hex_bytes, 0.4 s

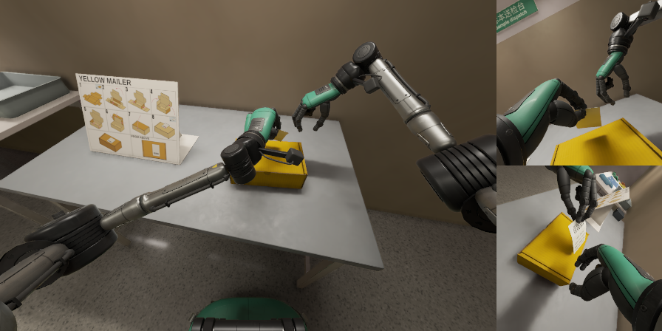R 202 320 475, 2 100 0, -100 2 9, 36, tips 15 22 124, 23 72 125, 6 72 125, -10 40 66, -21 39 59. L 81 283 414, 41 66 64, -6 71 -70, 0, tips 15 -40 124, 23 -50 125, 6 -55 124, -10 -43 56, -22 -42 51. Base. Head 0 38. Camera 1266, 0 73 68, 100 0 0

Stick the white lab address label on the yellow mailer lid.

81790781E800800800A068008008008008008008008008008008008008008008007A49B49328ED88F5E9FFF800800800800800800800800800800800800800800800800800800800800
